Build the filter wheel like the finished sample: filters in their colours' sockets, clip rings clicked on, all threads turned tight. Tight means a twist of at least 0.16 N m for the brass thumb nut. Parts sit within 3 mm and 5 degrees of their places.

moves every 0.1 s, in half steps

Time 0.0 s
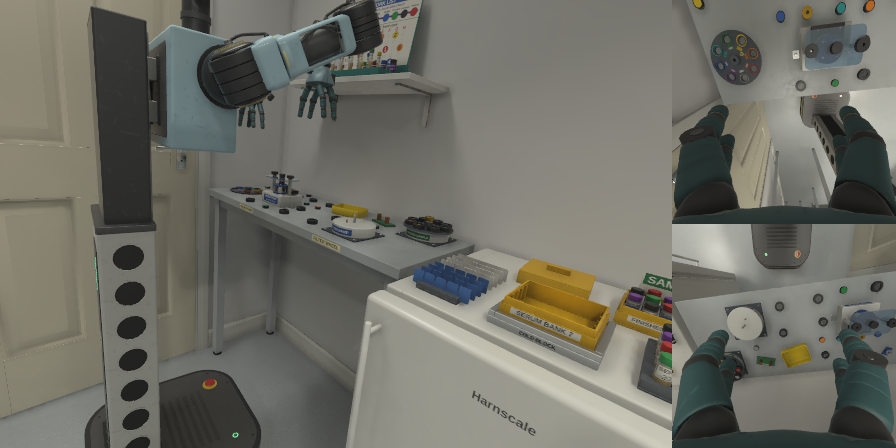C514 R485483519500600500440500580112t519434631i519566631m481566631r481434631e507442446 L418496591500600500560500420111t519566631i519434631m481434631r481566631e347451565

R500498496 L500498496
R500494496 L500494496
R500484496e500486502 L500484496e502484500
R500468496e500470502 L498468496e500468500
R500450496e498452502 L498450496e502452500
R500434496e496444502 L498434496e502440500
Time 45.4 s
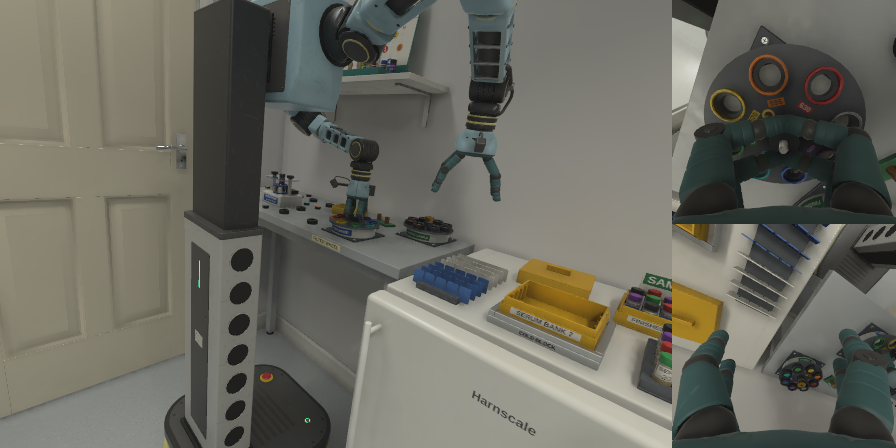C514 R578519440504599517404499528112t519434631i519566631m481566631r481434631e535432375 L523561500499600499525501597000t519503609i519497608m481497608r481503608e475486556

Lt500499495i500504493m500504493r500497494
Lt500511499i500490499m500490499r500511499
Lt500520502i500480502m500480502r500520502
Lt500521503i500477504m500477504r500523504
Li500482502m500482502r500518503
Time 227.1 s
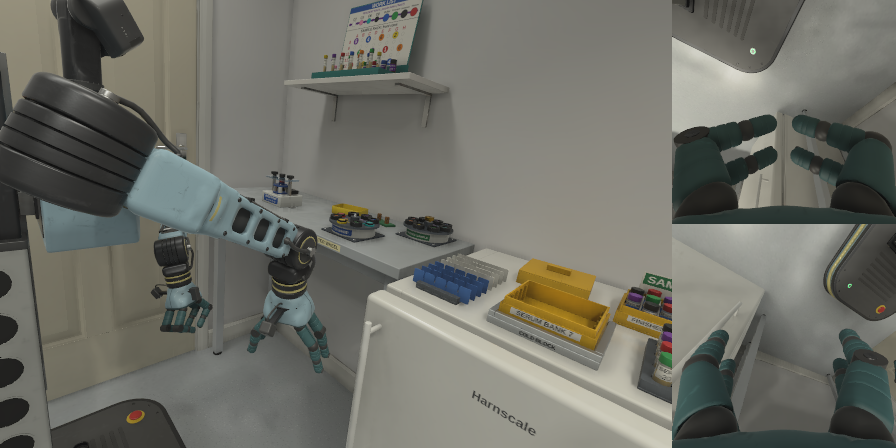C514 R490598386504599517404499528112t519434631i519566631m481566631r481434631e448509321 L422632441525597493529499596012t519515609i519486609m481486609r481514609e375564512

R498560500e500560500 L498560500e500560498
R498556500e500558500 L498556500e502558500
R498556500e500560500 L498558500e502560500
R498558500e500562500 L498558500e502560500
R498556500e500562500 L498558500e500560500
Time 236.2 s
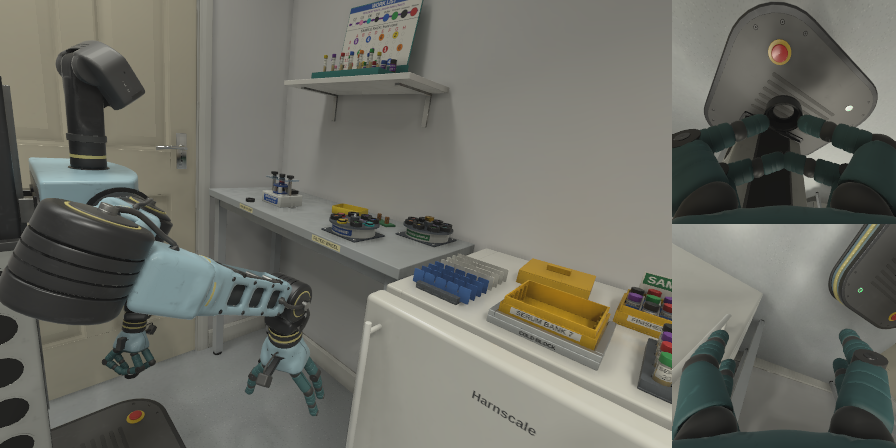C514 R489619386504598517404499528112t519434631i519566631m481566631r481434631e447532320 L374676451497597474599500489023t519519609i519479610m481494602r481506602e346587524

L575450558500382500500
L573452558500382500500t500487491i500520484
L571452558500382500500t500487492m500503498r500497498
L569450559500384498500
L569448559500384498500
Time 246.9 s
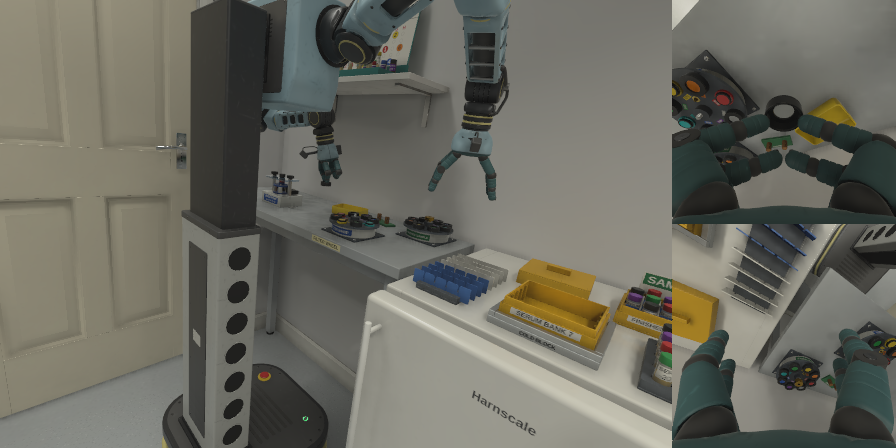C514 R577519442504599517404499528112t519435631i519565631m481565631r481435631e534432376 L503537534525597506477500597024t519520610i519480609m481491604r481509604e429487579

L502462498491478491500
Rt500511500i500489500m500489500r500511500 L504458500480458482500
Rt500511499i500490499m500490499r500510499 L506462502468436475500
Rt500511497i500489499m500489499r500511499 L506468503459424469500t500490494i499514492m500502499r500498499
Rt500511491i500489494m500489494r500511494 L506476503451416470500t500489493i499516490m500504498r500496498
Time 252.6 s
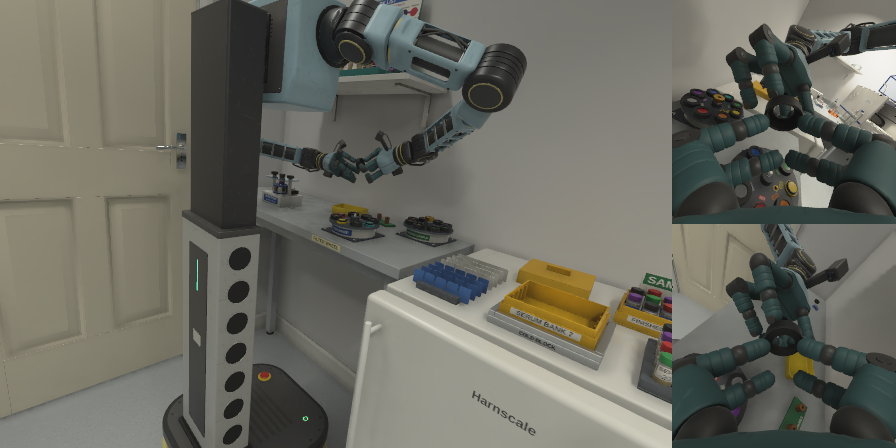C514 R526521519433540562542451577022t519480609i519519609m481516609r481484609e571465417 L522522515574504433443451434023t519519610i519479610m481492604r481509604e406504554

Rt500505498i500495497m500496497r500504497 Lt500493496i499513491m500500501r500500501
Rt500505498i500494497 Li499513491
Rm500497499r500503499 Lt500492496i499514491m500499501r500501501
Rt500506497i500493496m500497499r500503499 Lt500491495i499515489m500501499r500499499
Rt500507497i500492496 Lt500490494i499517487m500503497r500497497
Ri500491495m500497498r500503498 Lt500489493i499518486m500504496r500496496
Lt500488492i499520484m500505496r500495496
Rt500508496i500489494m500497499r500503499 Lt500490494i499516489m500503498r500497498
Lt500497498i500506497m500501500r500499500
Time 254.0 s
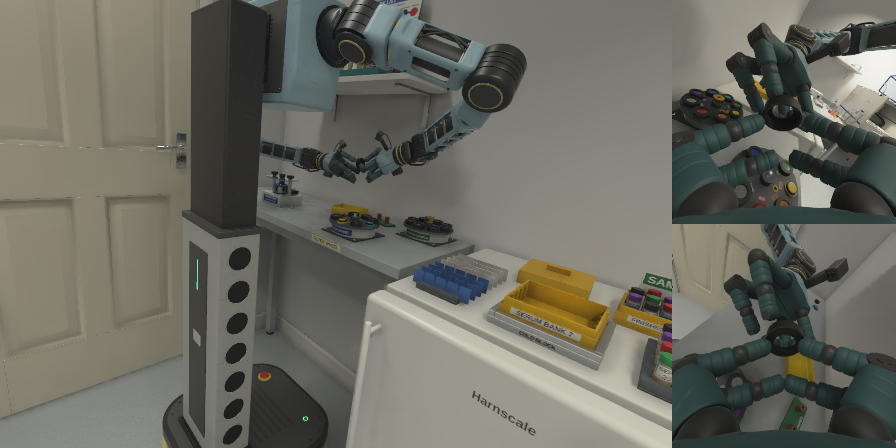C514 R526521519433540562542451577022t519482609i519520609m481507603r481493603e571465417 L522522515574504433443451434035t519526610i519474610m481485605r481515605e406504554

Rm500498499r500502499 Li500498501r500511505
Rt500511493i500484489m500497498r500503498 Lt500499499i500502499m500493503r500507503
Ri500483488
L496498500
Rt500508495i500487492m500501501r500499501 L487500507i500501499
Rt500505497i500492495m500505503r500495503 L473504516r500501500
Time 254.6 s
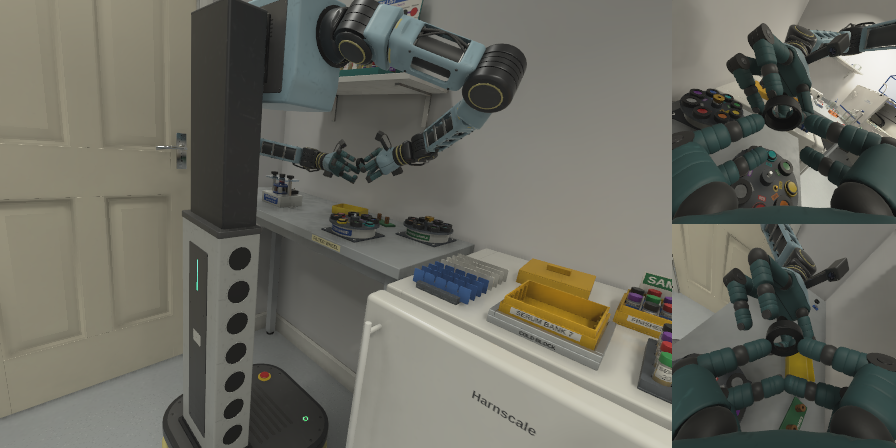C514 R526521519433540562542451577022t519482609i519520609m481506603r481494603e571465417 L522521516574504433443451434034t519525609i519475610m481476609r481524609e406504554

L453508534508500499500
L434512552522498498500
Rt500506497i500491495m500501501r500499501 L421514569548498496500
R498500498i500490494m500499499r500501499 L416514577576498494500
R507498491t500507496i500489493m500498498r500502498 L422512581596504492500
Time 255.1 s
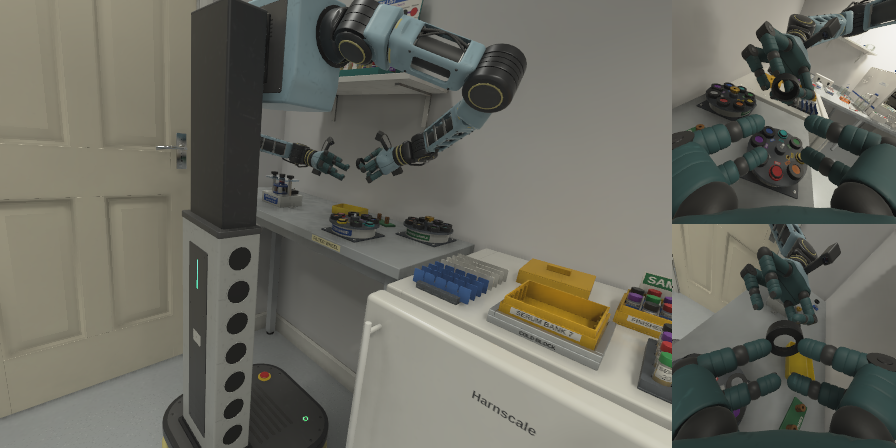C514 R526521519433540562542451577022t519482609i519520609m481511606r481489606e571465417 L510524526575516436443466425033t519525609i519475609m481476609r481525609e395496558

R518496480500500496500 L430508576606510491500
R535496463498500480500m500499499r500501499 L438502571608516491500
R544498448495498460500 L443498569608524491500
R543504438491492435500 L447494565606532491500
R535510439487488415500i500488493m500499500r500501500 L449492562604538492500
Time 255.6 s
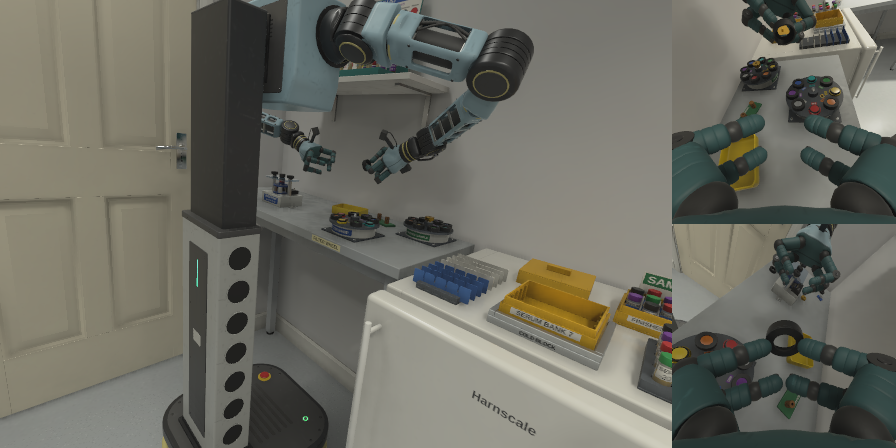C514 R532521512439552560532447578022t519482609i519520609m481509604r481491604e570459410 L498526541571551452435524428033t519525609i519475609m481476609r481525609e386475571

R528514444482480403500t500509495i500487491m500498499r500502499 L453490560602544494500
R522516452480476399500t500510494i500485490m500496498r500504498 L455488558598550496500
R519520456474470400500t500511493i500483488m500495497r500505497 L456488556594558498500
R517526461472466400500t500512492i500482487e522494552 L456486554591564503500
R513536463466462402500t500513492i500480486m500495497r500505497e533504588 L458486550587568505500
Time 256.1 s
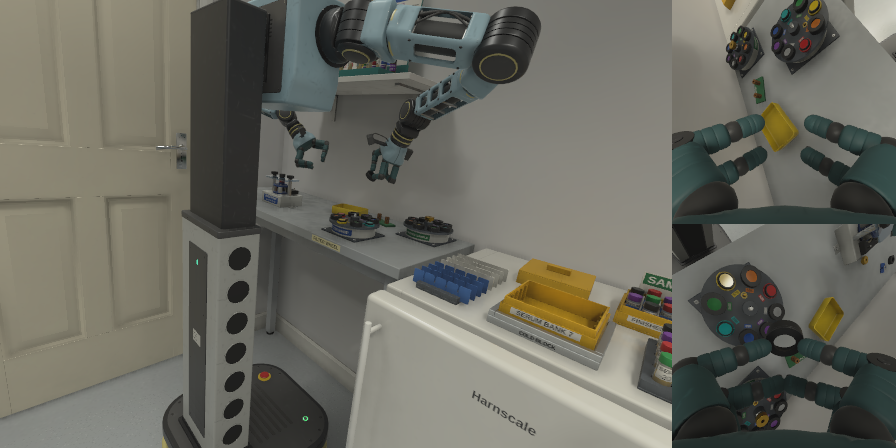C514 R536526502476588542484454587022t519482609i519520609m481506603r481494603e571453409 L489525552561574472421558483033t519525609i519475609m481476609r481525609e385458577

R507548465462458407500i500481487 L458486548583572509500
R503572466459460417500t500512493i500482488m500497498r500503498 L458488546579578512500
R497594466460462429500i500483488m500498499r500502499 L455490544574582516500
R496606470470474452500t500510494i500483488 L453492542568586521500
R494604476482484471500t500510495i500484490m500499500r500501500 L449492542564588525500
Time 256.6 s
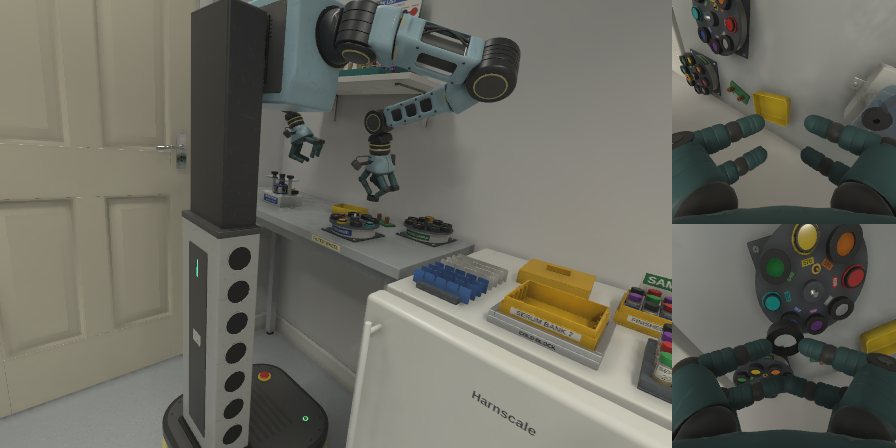C514 R538541495517597517448494585022t519482609i519520610m481506603r481494603e576460432 L481523562544589488427544552033t519525609i519475609m481476609r481525609e385449578

R495586484t500509495i500485490 L443494545559590529500
R495566488m500499500r500501500 L436494549553590532500
R497540492t500508495i500486491m500501500r500499500 L420494559543582535500
Rt500508496i500487492e499504508 L403496570535572533500
Rt500507496m500501500r500499500 L392494581522550524500
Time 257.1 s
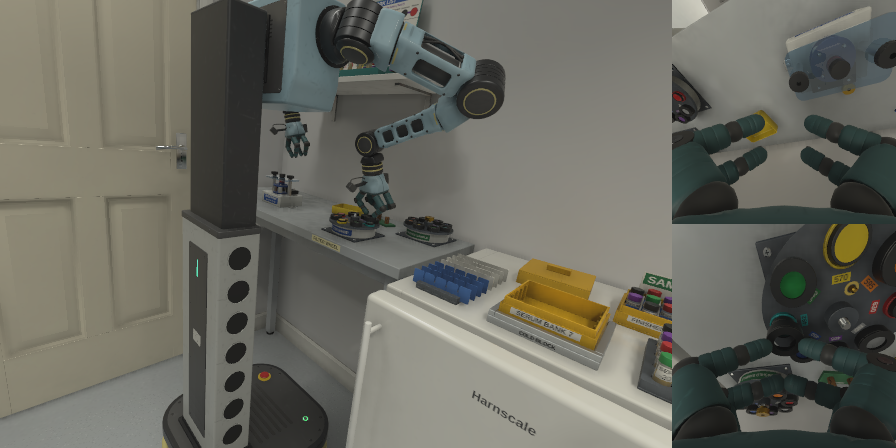C514 R538553493522597514445500584022t519482610i519520610m481507604r481493604e574467437 L468522573522597501465507594033t519525609i519475609m481476609r481525609e385439578

L385492586
Rt500508496 L379488586
L376486584504502502500
Rt500508495i500486491m500499499r500501499 L381486570
L390488553
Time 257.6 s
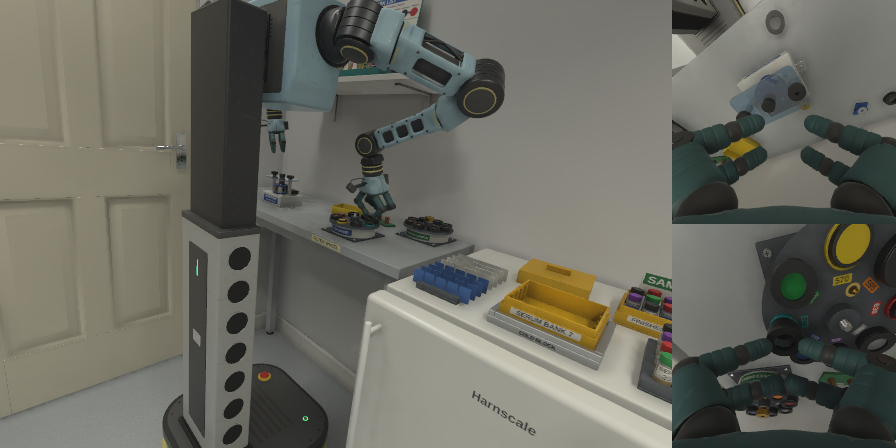C514 R538553493522597514445500584022t519482610i519520610m481508604r481492604e575466437 L445521589517598503477501597033t519525609i519475609m481476609r481525609e384414567

L412490527
L434494507
L459496495
R500500498
hold
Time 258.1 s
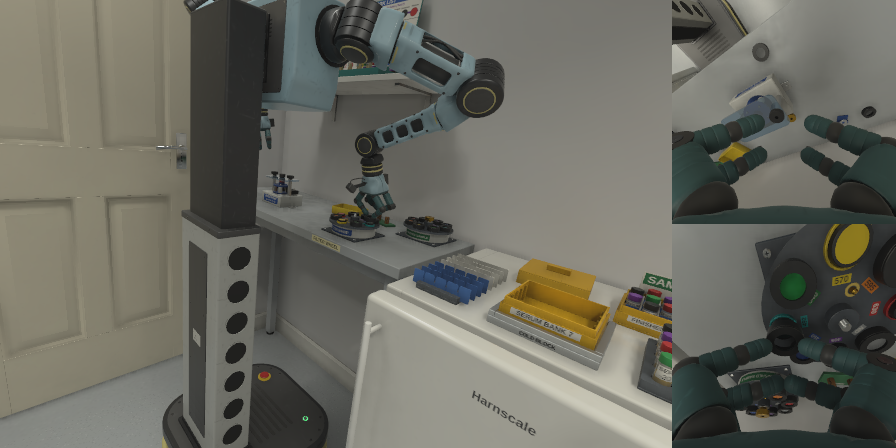C514 R538553493522597514445500584022t519482610i519520610m481507604r481493604e575466437 L433520592517598504477500597033t519525609i519475609m481476609r481525609e382409560

hold
hold
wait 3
L502498496
hold
hold
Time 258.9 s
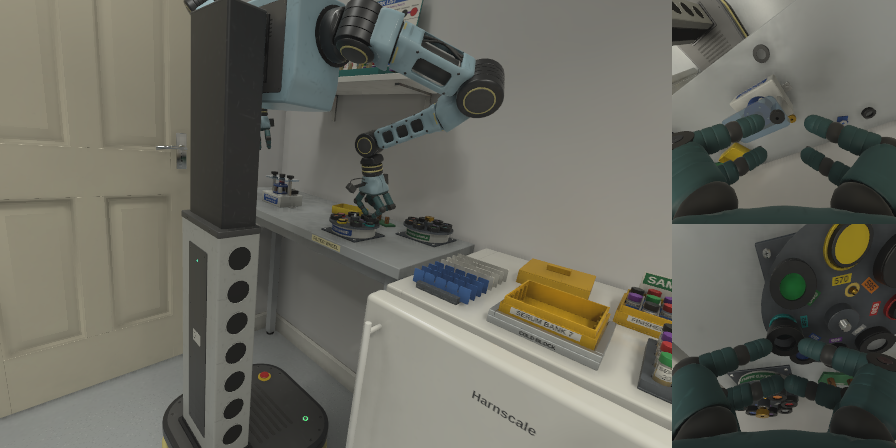C514 R538554493522597514445500584022t519482610i519520610m481507604r481493604e575466437 L433520592517599504477500597033t519525609i519475609m481476609r481525609e382409560

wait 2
R500502494
R499506492
R499512492
R500516494
R500514496
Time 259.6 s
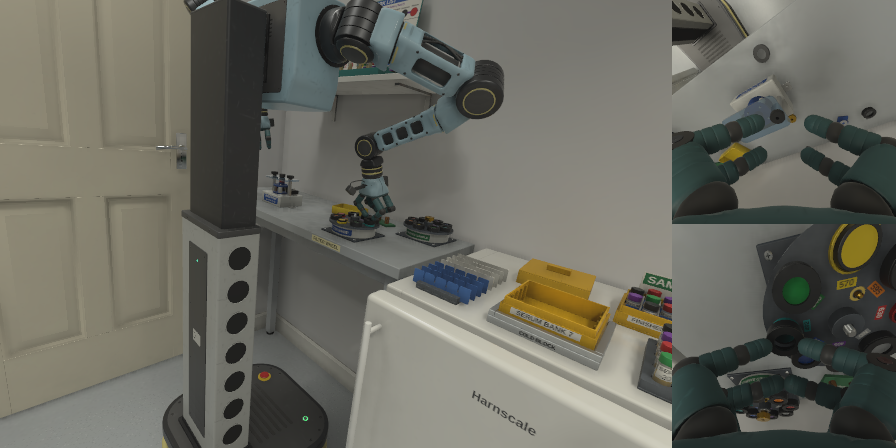C514 R538555492522597514445500584022t519482610i519520610m481507604r481493604e574467437 L433520592517599504477500597033t519525609i519475609m481476609r481525609e382409560

R500512498
hold
R500504498
hold
hold
hold
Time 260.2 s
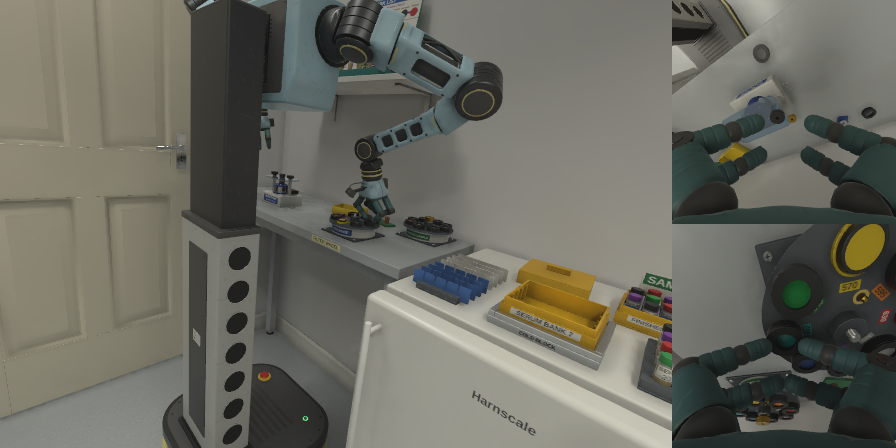C514 R538557492522597514445500584022t519482610i519520610m481507604r481493604e574467437 L433520592517599504477500597033t519525609i519475609m481476609r481525609e382409560

R500504498
R500508498
R502514498
R502522498
R502528498t500509495i500485490m500499499r500501499
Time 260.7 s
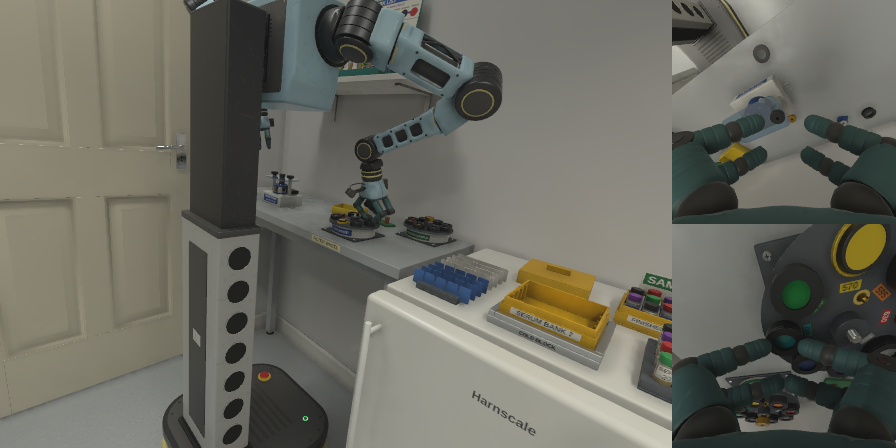C514 R538557492521597514445500584022t519482609i519520609m481507604r481493604e574468437 L432520592517598504477500597033t519525609i519475609m481476609r481525609e382408560

R504532498t500511494i500484491m500497498r500503498
R504530498t500514492i500481489m500494496r500506496
R504526498t500515491i500479487m500492494r500508494
R502518496
R502508496i500479487
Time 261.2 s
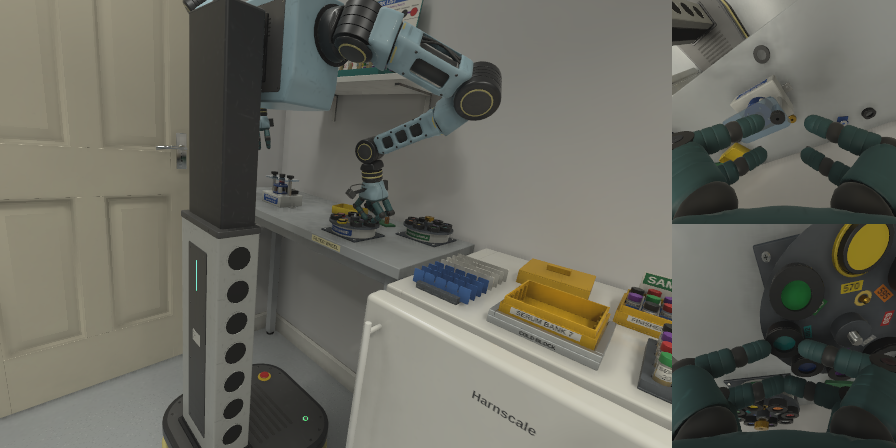C514 R538558492520597514445500583022t518482607i519520607m481505603r481495603e574468438 L432520592517598504477500597033t519525609i519475609m481476609r481525609e382409560

R500502496
R500498496
R500496496
R500498496
Rm500495496r500505496
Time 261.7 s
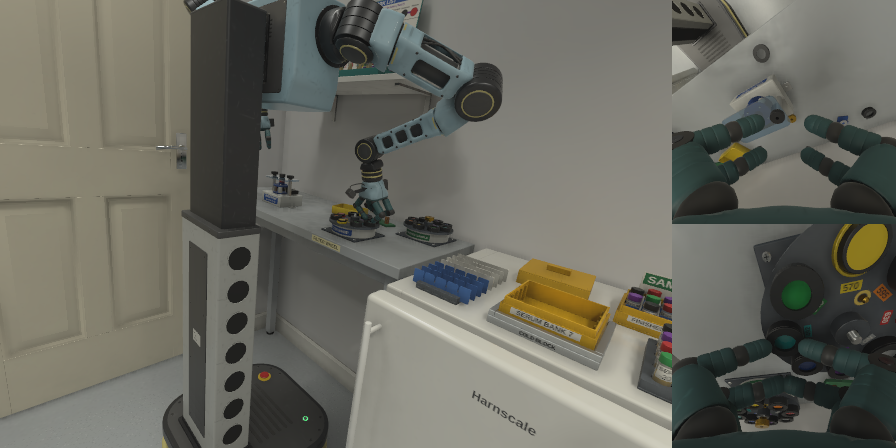C514 R538557492521597514445500584022t518482609i519520609m481505603r481495603e574468437 L433520592517599504477500597033t519525609i519475609m481476609r481525609e382409560

Rt500513491i500480487m500496497r500504497
Rt500513492i500481488m500497498r500503498
Rt500512492i500482489
Rt500512493i500483490m500498499r500502499
Rt500511493i500484490
Rm500499499r500501499
R502502496t500510494i500485491m500499499r500501499
Ri500485492
Rt500509494i500486492m500499500r500501500
hold
Rm500500499r500500499
Rm500500499r500500499
Rt500509495
Rt500505498i500493497 L500494504500496500500
R502500496t500500499i500500499m500500501r500500501 L500484520500490498500
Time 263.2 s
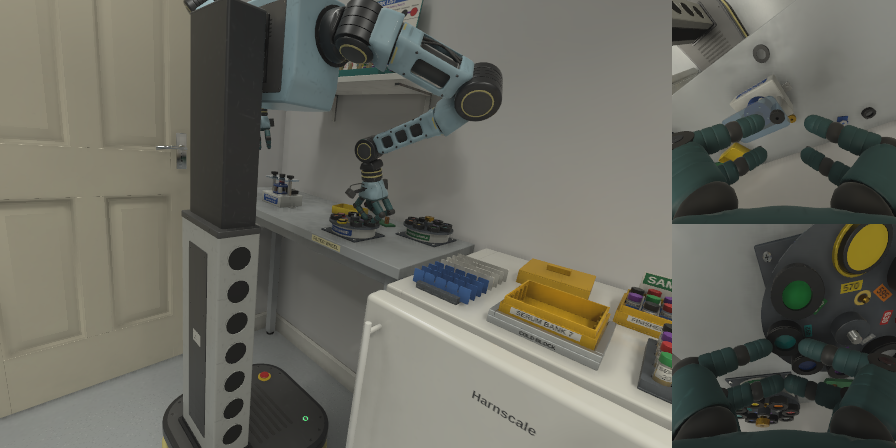C514 R538557492521597514445500584022t518482609i519520609m481507604r481493604e574468437 L433520592517599504477500597033t519525609i519475609m481476609r481525609e382409560

R507494493500498500500t500498500i500502500m500502501r500498501 L502484546502476496500
R523488488t500495500i500504500m500504501r500496501 L504490578503460492500
R546478478500494502500t500494501i500505502m500512502r500488502 L511510605505446490500
R571472466498488502500t500496500i500503501m500512503r500488503 L514532623507436487500
R593464454496482504500i500501500m500511503r500489503 L519552631509432487500
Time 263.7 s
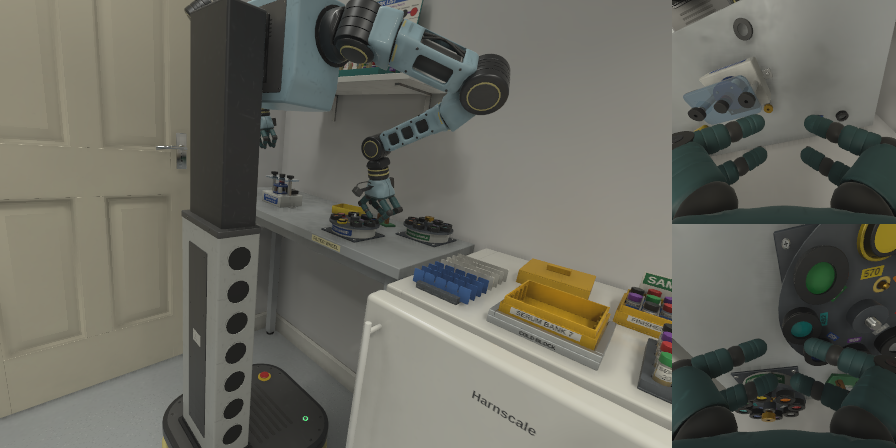C514 R543555489520597514443500582032t518477610i519526611m481516606r481484606e575464431 L434520607520598510453501588033t519525609i519475609m481476609r481525609e382414564

R608454447496478504500i500497498e484436373 L521568631511430489500
R613446439496474504500r500496502e467442362 L523580629513432489500
R615438434496472504500i500497499m500502501e453448363 L522588625513434491500
R609430429496468504500 L522594621513436491500
R602424425496466504500 L522596619513436493500
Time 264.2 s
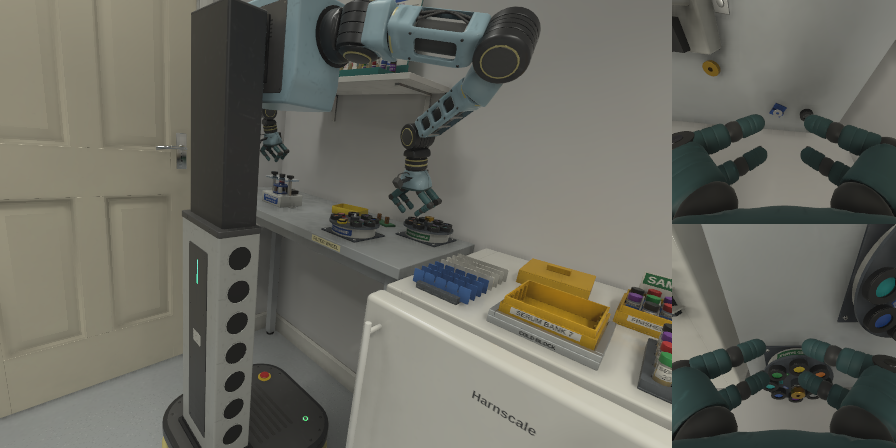C514 R564545478515598515430500571030t518477609i519523609m481522609r481478609e568452405 L439534633519595524420501560033t519525609i519475609m481476609r481525609e384437577

R592418420496462502500 L520600619514438495500
R581412413496460502500 L520604617514440497500
R564410404496458502500 L519602609512444497500
R548412396496456502500 L522598599510452499500
R527420389496456500500 L523586584510460499500
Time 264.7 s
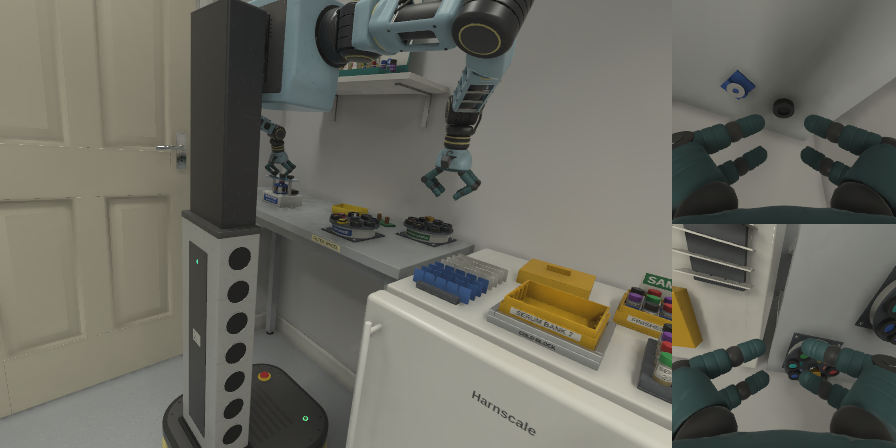C514 R579528462509598516414499551030t518477609i519523609m481522609r481477609e551450384 L442553656511593535404501527033t519525609i519475609m481476609r481525609e395474578

R507434387498460500500e386506431 L522572570508470501500
R489452395498466500500e391506443 L516554551506480502500
R481472409498474500500e404510458 L511538533506488502500
R476490430498482500500e427502472 L506524520504492502500
R480502451498488500500e450498482
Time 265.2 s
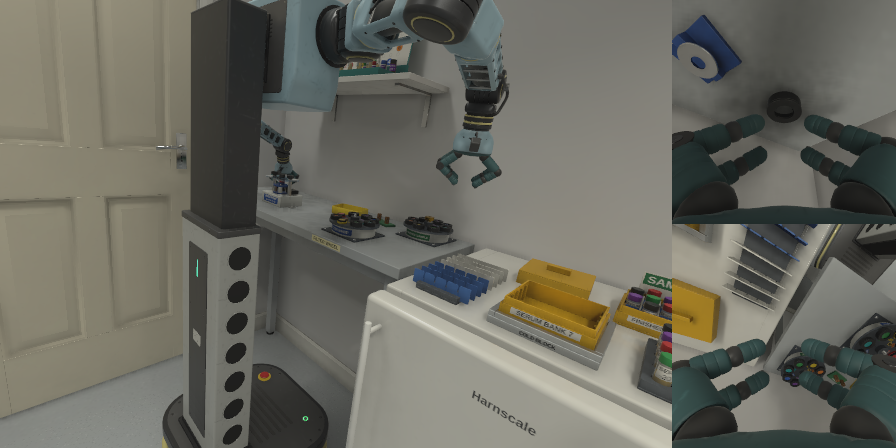C514 R578519443505598517405500531030t518477609i519523609m481522609r481477609e530451373 L445564666506592539401501512033t519525609i519475609m481476609r481525609e413484580

R488508471e473496490
hold
hold
hold
hold
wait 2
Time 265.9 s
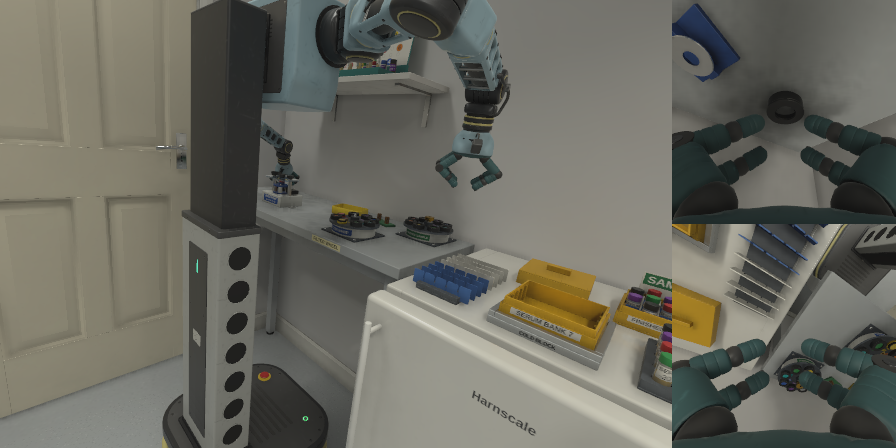C514 R577520440505599516404500528030t518477609i519523609m481522609r481477609e527450372 L446565667505591540401500511033t519525609i519475609m481476609r481525609e415484580

hold
R498498500
L498498500
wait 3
L500506500
L500512500
L500512500
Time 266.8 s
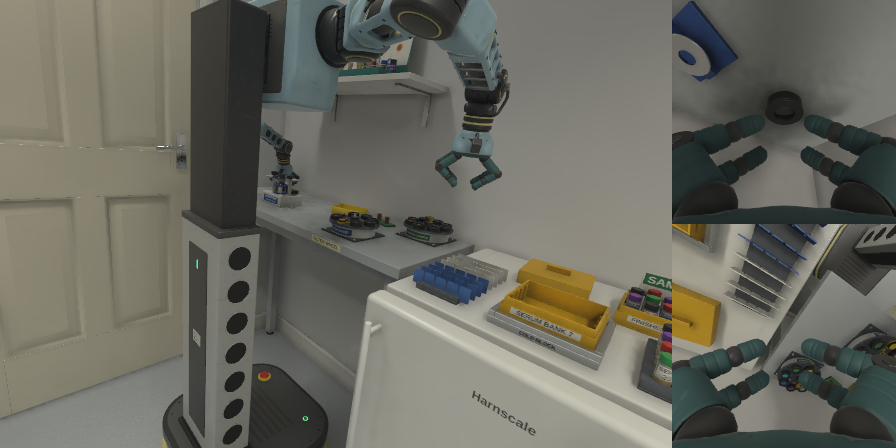C514 R577520440505599516404500528030t518477609i519523609m481522609r481477609e527450372 L446566667505592540401500511033t519525609i519475609m481476609r481525609e416484580

hold
hold
hold
hold
Lt500489500i500510500m500505500r500490500
hold
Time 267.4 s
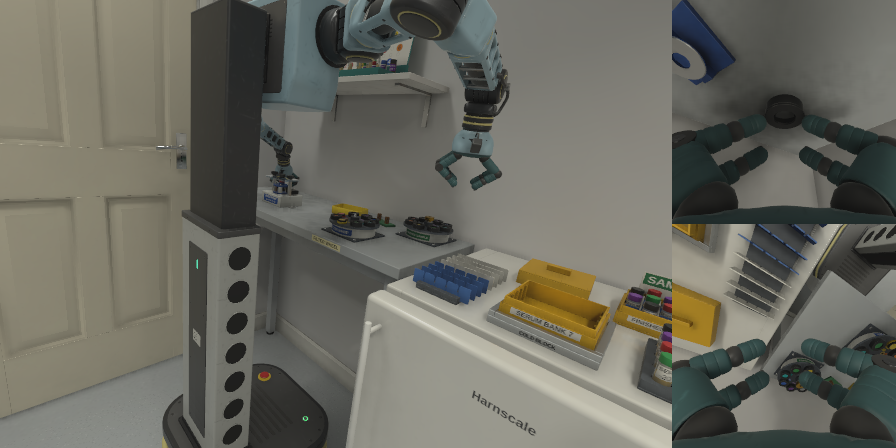C514 R577520440505599516404500528030t518477609i519523609m481522609r481477609e527450372 L446567667505591540401500511025t519520610i519479610m481477609r481521609e417485580

Lt500495500i500505500m500505500r500495500
Lt500500499i500501499m500505500r500496500
Lm500505500
Lt500498498i500502498m500500499r500499499
Lt500492496i500510494m500506496r500493495
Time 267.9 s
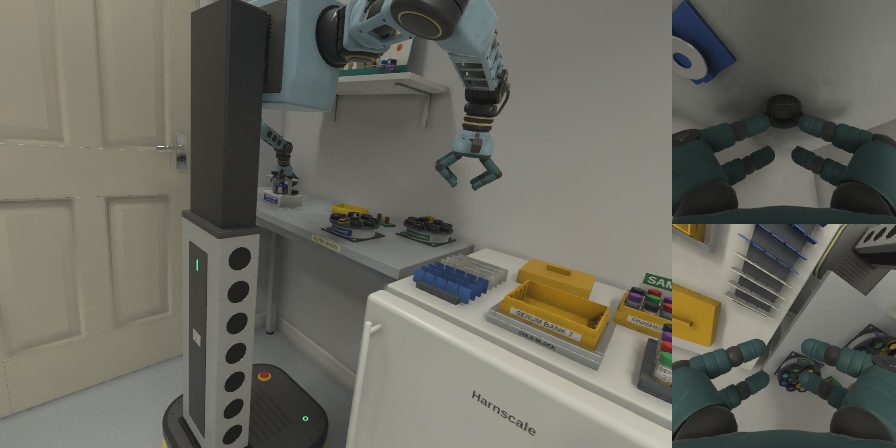C514 R577520440505599516404500528030t518477609i519523609m481522609r481477609e527450372 L446567667505592540401500511023t519519610i519480610m481483609r481515609e418484580

Lt500488492i500517488m500512490r500486489
Lt500485489i500521484m500517487r500483486
Lt500487492i500518488m500509494r500492494
L500496496t500491495i500514492m500498503r500502503
L501488492500502500500t500492496i500511494m500495504r500505505
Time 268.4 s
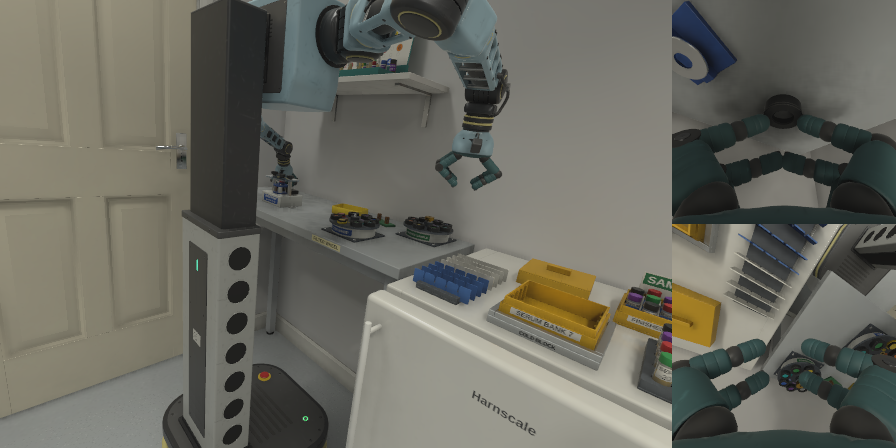C514 R577520440505599516404500528030t518477609i519523609m481522609r481477609e527450372 L446566667505592540401500511022t519519609i519480610m481492603r481506602e417484580

L509476481500504500500m500496503
L519462464500506500500t500493496
L533450439500510500500
L547438412500514500500t500492495i500513492m500501499r500499499
L557434391500516500500t500491494i500515490m500503497r500497497
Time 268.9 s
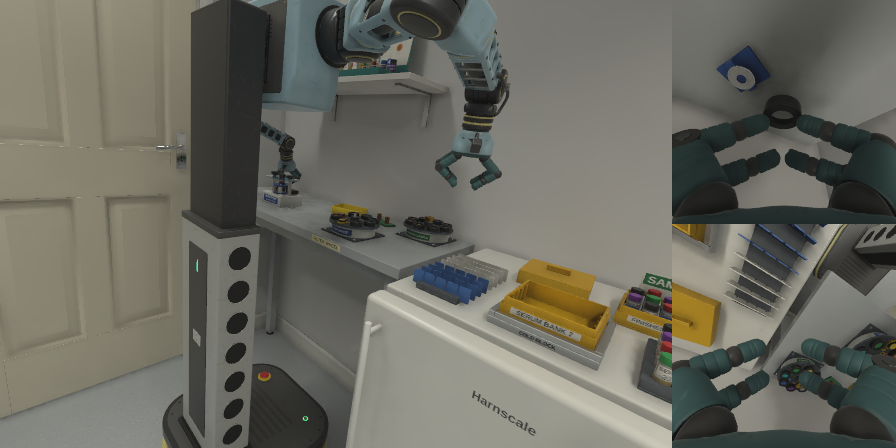C514 R577520440505599516404500528030t518477609i519523609m481522609r481477609e527450372 L451558658506591540401500517022t519518609i519480610m481489605r481508605e406482579

L566434378498518500500t500490494i500516489m500505497r500495496
L570440370498520500500t500489493i500518487m500505497r500495496
L572446368498520498500t500488492i500519486m500505497r500495497
L571452366498520498500
L573458366498520498500m500503498r500497498
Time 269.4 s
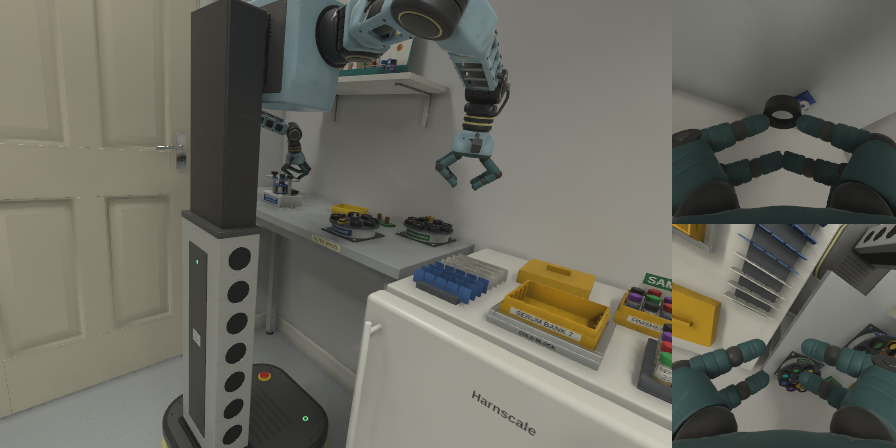C514 R577520440505599516404500528030t518477609i519523609m481522609r481477609e527450373 L464548634511591539404500529022t519518609i519480610m481493602r481505602e394475577

L573462364498520500500t500489493i500518487m500502499r500498499
L573466364498520500500m500501499r500499499
L573470362498520500500i500517488
L571474362498520500500t500490493m500501499r500499499
L571478362498520498500
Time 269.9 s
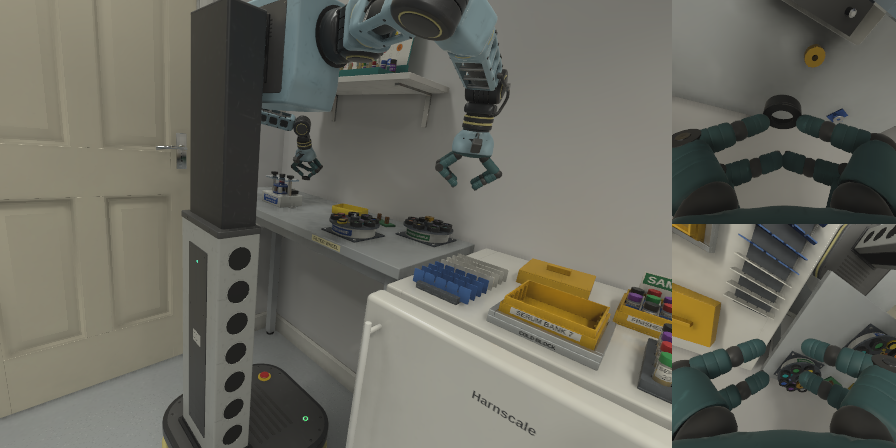C514 R577520440505599516404500528030t518477609i519523609m481522609r481477609e527450372 L478542607516592537409499541022t519518609i519480610m481492603r481505603e395477576

L571480362500518498500
L571484360500518498500
L569488360500518500500t500491494i500516489m500500501r500501500
L567492358500520500500t500492495i500514490m500498501r500502501
L567496358500520500500t500495497i500510494m500495503r500505503
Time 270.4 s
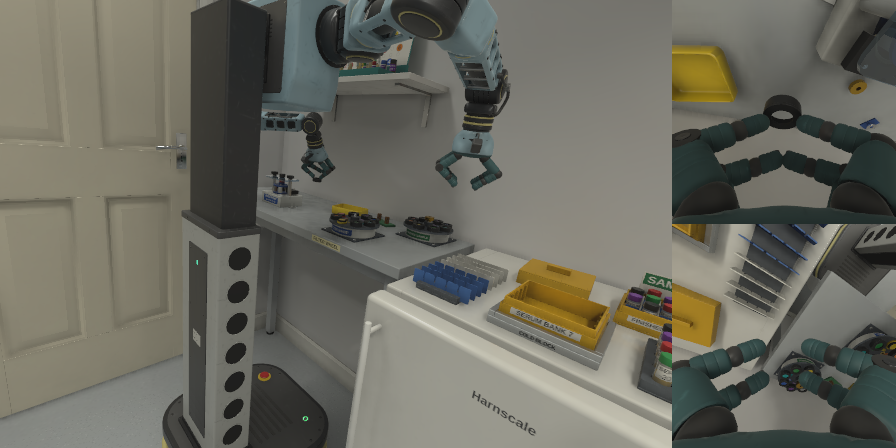C514 R577520440505599516404500528030t518477609i519523609m481522609r481477609e527450372 L492540580520592535414499552022t519518609i519480610m481491604r481507603e404488573

L565500358498518498500
L563504358498518498500m500497502r500503502
L561508357498518498500t500494497i500511493m500499500r500499500
L561512357500518500500i500512492m500501499r500498499
L558516355500518500500t500493497m500502499
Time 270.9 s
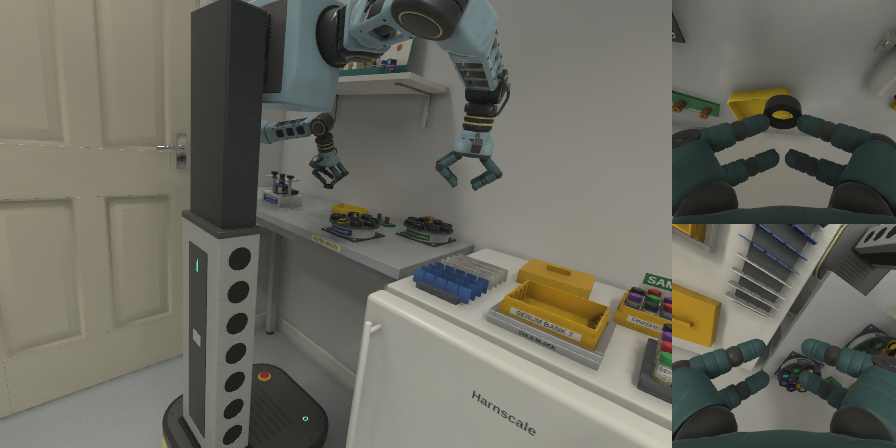C514 R577520440505599516404500528030t518477609i519523609m481522609r481477609e527450372 L504541553524592532421500562022t519519609i519480610m481488605r481508605e419501565

L554522355500518500500t500493496
L551526359500516498500
L545528366500516498500i500513492
L538530378500514498500t500491495i500514491m500502499r500498499
L529530391500512498500t500490494i500516489m500503498r500497498e552516448
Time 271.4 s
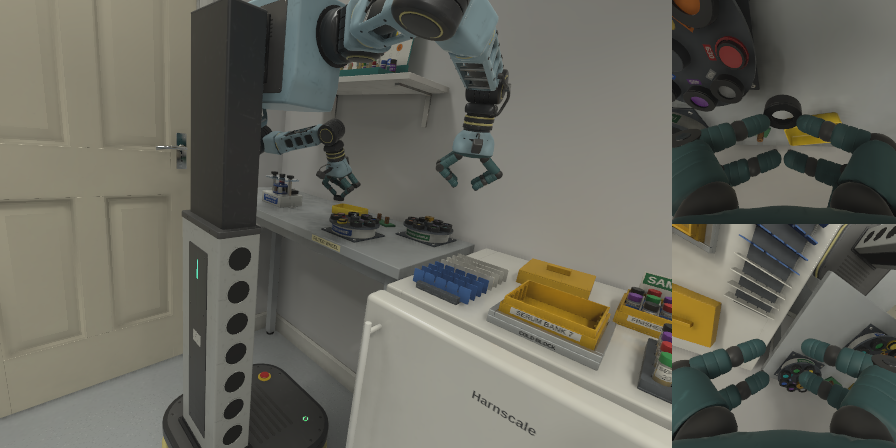C514 R577520440505599516404500528030t518477609i519523609m481522609r481477609e527450372 L514546527528591530428499569022t519519610i519480610m481490604r481507604e434509552

L523530410498510498500t500489493i500517488m500504497r500496497
L516528428498508498500i500518487m500504497r500496497
L510524449498506500500t500488492i500519486m500504497r500496497
L505520465i500518486m500503498r500498498
L500514480t500491495i500514491m500499501r500501501
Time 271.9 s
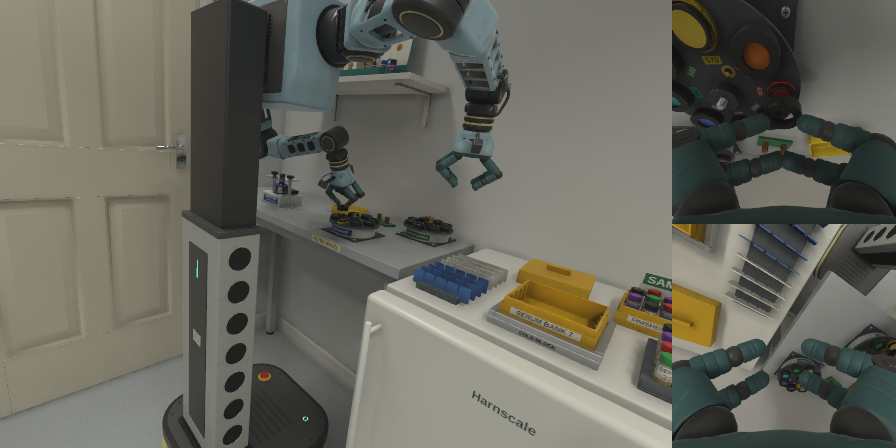C514 R577520440505599517404500528030t518477609i519523609m481522609r481477609e527450373 L517552515529591528431499572022t519519610i519480610m481493603r481505602e440510545

L499508490t500495497i500509494m500494503r500506503
hold
hold
Lt500494497i500510494m500499501r500501501
Lt500493496i500512493m500502499r500498499
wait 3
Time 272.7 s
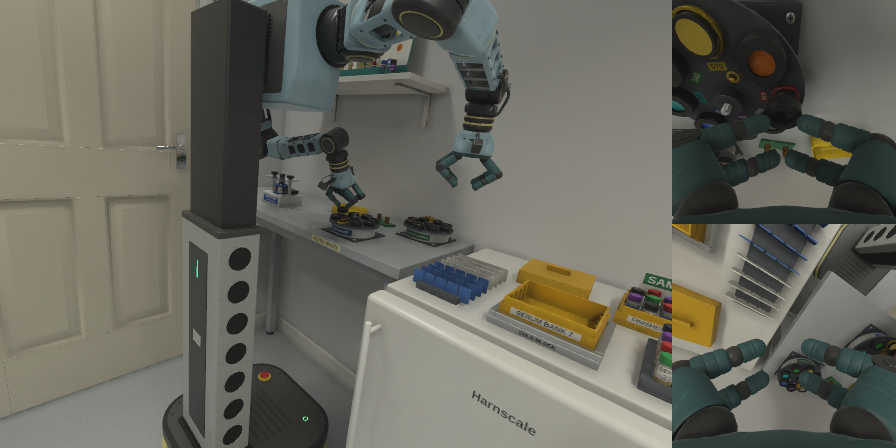C514 R577520440505599517404500528030t518477609i519523609m481522609r481477609e527450372 L517552514529592528431500572022t519519610i519480610m481489604r481508604e440511544

hold
L496500502
hold
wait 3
L496504500
L494510498
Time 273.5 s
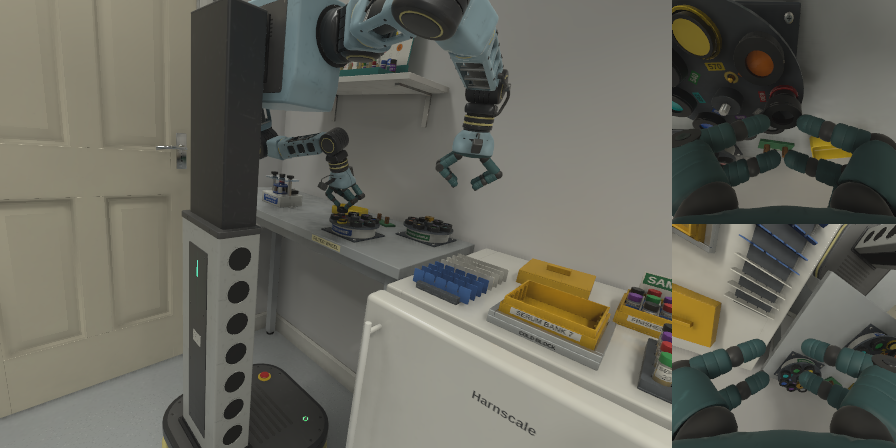C514 R577520440505599517404500528030t518477609i519523609m481522609r481477609e527450372 L517553514529592528431500572022t519519610i519480610m481489604r481508604e440511544

L494516498
L494518498
L496516500
L496512500
hold
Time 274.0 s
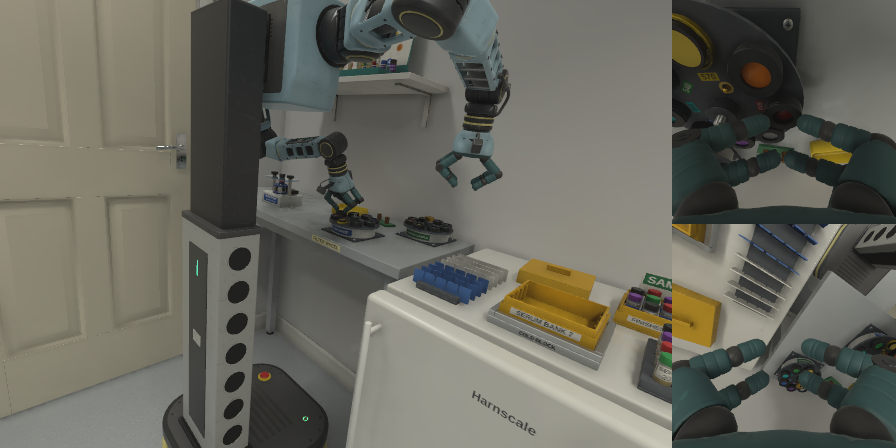C514 R577520440505599517404500528030t518477609i519523609m481522609r481477609e527450372 L516556514529592528431500572022t519519610i519480610m481489604r481508604e439511544

hold
hold
hold
L498504502
L498508502
L500514502
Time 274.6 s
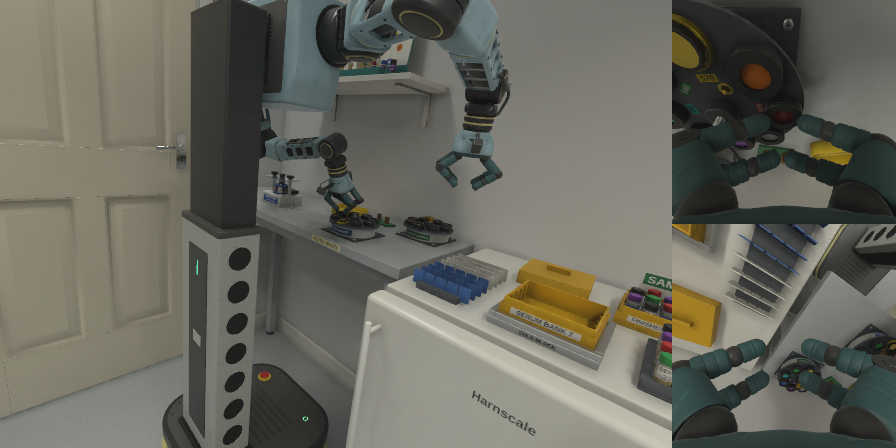C514 R577520440505599517404500528030t518477609i519523609m481522609r481477609e527450372 L516556514529592528431500573022t519519610i519480609m481489604r481508604e439511544

L500522504t500492495i500513492m500501499r500499499
L500528504t500490494i500514491m500503498r500497498
L500532506t500488492i500516490m500505496r500495496
L500530506t500486491i500518489m500506496r500494496
Lt500485491i500519488m500506496r500494496
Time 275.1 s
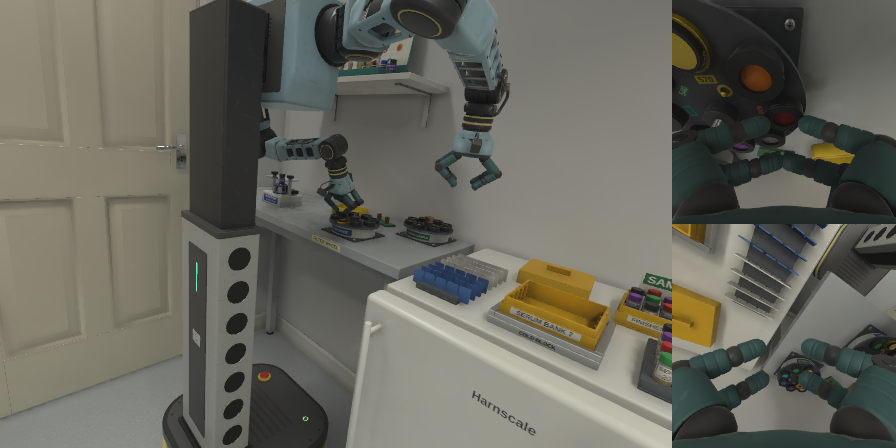C514 R577520439505598517404500528030t518477609i519523609m481522609r481477609e527450373 L517557514529592527431501573023t519520608i519480606m481493602r481505602e439511544

L498516504t500485491i500520488
L496508502504500498500
L496500500
L494496500
hold
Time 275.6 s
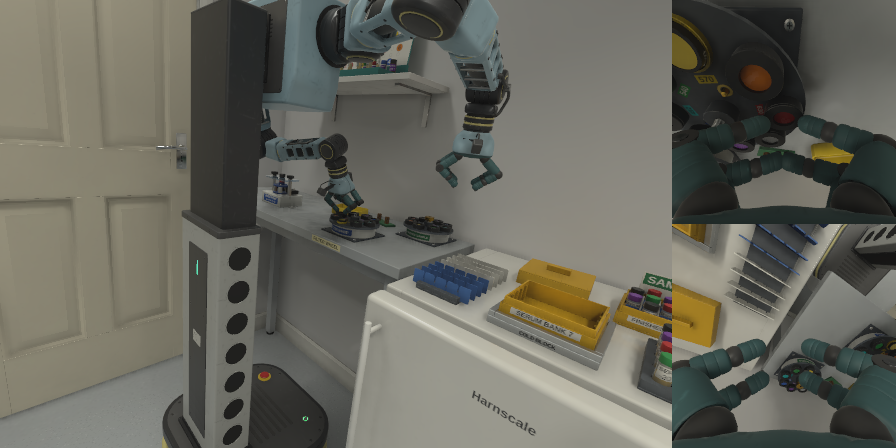C514 R577520440504599517404500528030t518477609i519523609m481522609r481477609e527450372 L516557514529592527431500573022t519519609i519480607m481493602r481504602e439511544

hold
hold
hold
L498498500t500492495i500511494m500502498r500498498
L496494502t500500499i500500499m500500499r500500499
L490480505t500502500i500498500m500498500r500502500
